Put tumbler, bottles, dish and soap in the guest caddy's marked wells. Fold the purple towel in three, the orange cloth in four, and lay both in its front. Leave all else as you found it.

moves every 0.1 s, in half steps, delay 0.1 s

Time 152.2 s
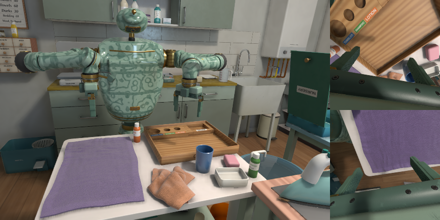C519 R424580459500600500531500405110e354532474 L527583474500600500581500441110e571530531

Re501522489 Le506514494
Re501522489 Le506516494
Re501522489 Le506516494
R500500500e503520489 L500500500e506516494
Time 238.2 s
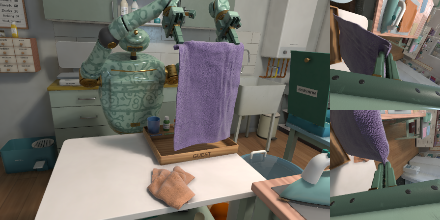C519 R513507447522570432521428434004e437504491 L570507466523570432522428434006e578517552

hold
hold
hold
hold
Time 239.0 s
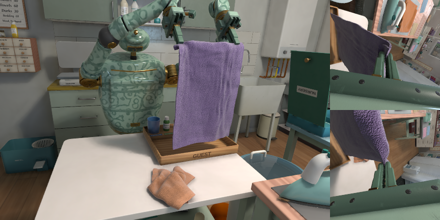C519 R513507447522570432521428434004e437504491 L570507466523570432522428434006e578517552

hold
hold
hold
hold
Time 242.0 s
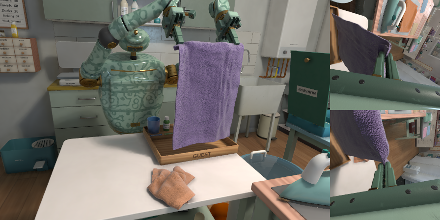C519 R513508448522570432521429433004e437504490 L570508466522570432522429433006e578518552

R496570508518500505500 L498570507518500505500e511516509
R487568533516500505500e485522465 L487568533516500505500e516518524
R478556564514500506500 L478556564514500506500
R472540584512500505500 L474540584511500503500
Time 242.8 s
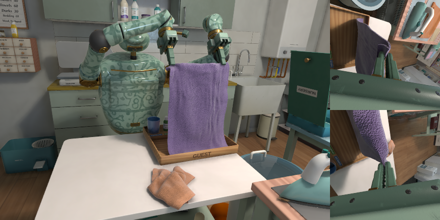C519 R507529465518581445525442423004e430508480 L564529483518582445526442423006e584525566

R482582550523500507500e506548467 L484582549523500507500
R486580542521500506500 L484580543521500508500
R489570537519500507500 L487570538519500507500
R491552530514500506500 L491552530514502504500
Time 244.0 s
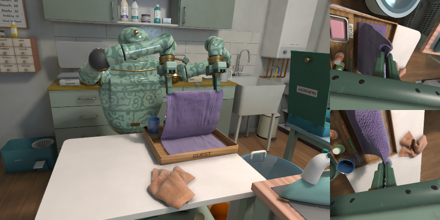C519 R505560470510595470529469410004e432527470 L562560488510595470529469410006e587534563

R517582448519500507500e518560492 L519582448518500505500e493510444
R516586451521500506500 L516586451519500507500
R516584451521500506500 L516584451519500507500
R515578455518500505500 L515580455518500505500
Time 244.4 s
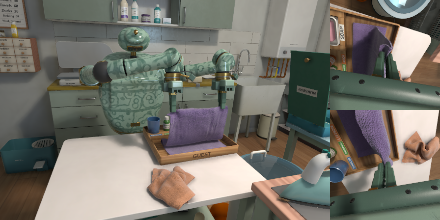C519 R510579456505599485530484406004e437540468 L567579474505599485530484406006e585536551

R513570460516500505500 L513570460516500503500
R509554470512498505500 L509552470511500503500
R505536482507498502500 L507536481507500502500
R499520503504500501500 L499520504504500501500
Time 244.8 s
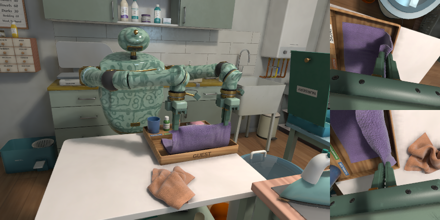C519 R513594448500600498531498405004e444548471 L570594466501600498531497405006e582541538

R491510524 L491512524
R485512545 L487512544
R480520557 L482518556
R479532565e466538477 L479532565
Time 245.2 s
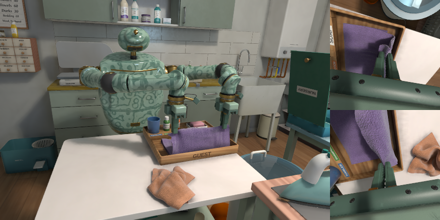C519 R511598451500600499531499405004e441550469 L568598469501600500531499405006e583543540

R477544568 L477544568
R478554564 L479556565
R481560559 L481560559
R483558552 L485558551
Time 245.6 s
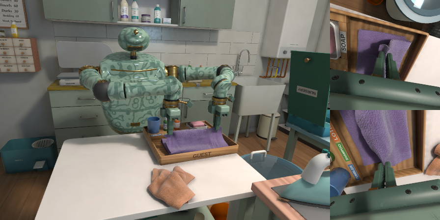C519 R507607465500600499531499405004e435559465 L564607483501600499531499405006e587547552

R486550542 L486548542
R489536531 L489536533
R491524524 L493524523
R495512512 L495512512
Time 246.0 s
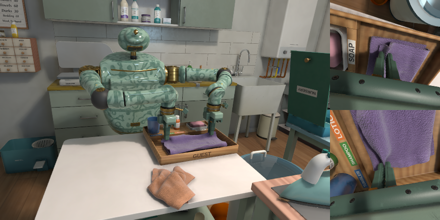C519 R504617473500600499531499405004e433567465 L561617491500600499531499405006e589552558

hold
hold
hold
hold
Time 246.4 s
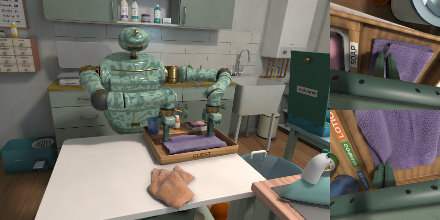C519 R504619475500600499531499405004e432568465 L561619493500600499531499405006e589553559

R499498503500500500531 L501500502500500500529
hold
hold
R500500500 L498498501
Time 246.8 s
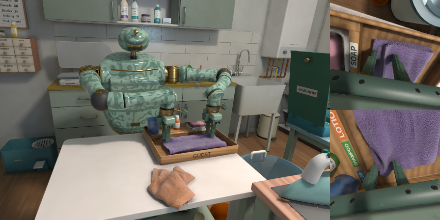C519 R504619476500600499531499405035e432568465 L561619493500600499531499405035e589553559

R500490500 L498488501
R500472500 L498468501e501484502
R496450493499502498500 L495450491499498503500e499476498
R491436480500504494500 L488436474497494505500e495472485
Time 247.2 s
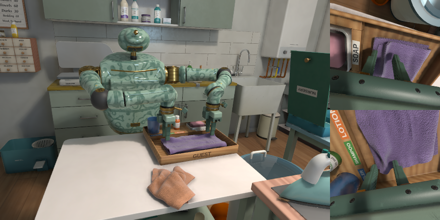C519 R504617475500600499531499405035e432567465 L561617493500600499531499405035e589551559

R486442456500510485503 L476444449494490506503
R475470428500516479500 L462470420488484510500
R469494407500520475504e423532476 L454494401488480514500
R469500401500522473500e421540481 L452500394486480517500
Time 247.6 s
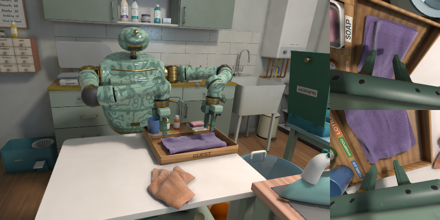C519 R500606464512599499522496402040e424563461 L555606480494600493540496408038e587547552

R469496403499522471500e425538488 L452498395485480517500
R467494403501522470500 L453496397485478517500
R467496403504522472503 L452496395486478517504
R467496403504520472500 L452496395487480519500
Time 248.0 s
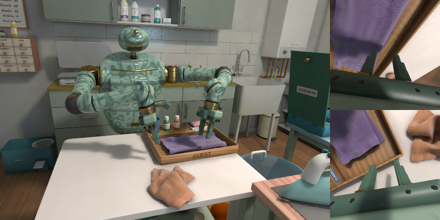C519 R494606445530595496507494400040e408571458 L546606461485598484552494415038e582547536

R471496407504520472500 L452496395487480519500
R470496411504520474500 L452496395487480519500
R476504430504514480500 L454496399487480519503
R484518457502508487500 L457498402488480521500
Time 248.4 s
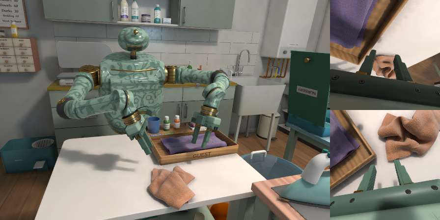C519 R487605423549587494490499401043e398577458 L535605436474592473566496425045e573551522

R495520483500504494503 L465506423490484516500e454516454
R499512496 L479520452495490510500
L491520478
L498512492496498501500
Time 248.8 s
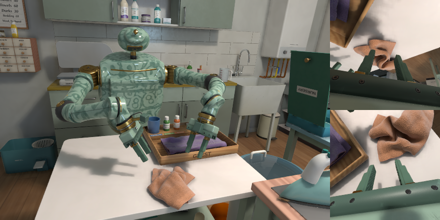C519 R485609419553585493487500401046e397580459 L528608422467588466573501431045e563554512

hold
hold
L501498502500500500500
hold
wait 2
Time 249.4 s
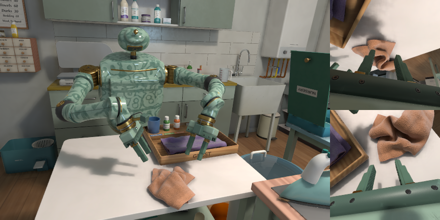C519 R485609419553585493487500401046e397580459 L528608422467588465573500432045e562556511

R510508499 L494508495
R522518495 L490518488
R533534492 L483532480
R539544490 L480542475500498500500
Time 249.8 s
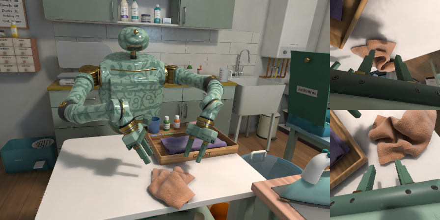C519 R488611418553585493487500401046e399580460 L527611420467588465573500432045e561557510

R540550494 L478550476
R534548496e540524513 L481550481
R520540498 L488540489
R508528500 L494528495
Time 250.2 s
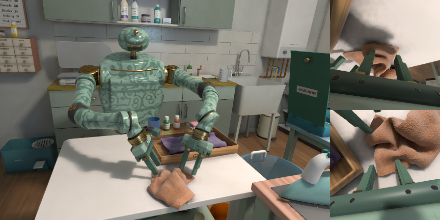C519 R496622417552585493487500401046e408584462 L523622415467588465573500432045e553563505

R501512502 L500512500
R499504503499498498497
hold
R500502500500500500500
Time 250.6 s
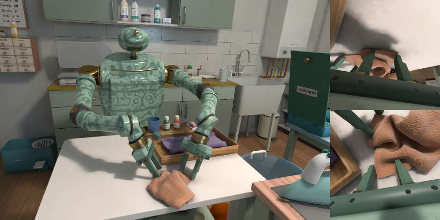C519 R497624417553584493488500401046e409586463 L522624415467588465573500432045e552565505

R500502500501502502496
R500502500501500502509
hold
R498502501500500500500
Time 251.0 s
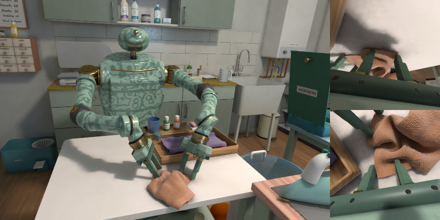C519 R497624417553585493488500401045e409586463 L522624415467588465574500432045e552565505

hold
hold
R501502502 L500502500
R503502501500500500493 L501504502500500500493
R500504500
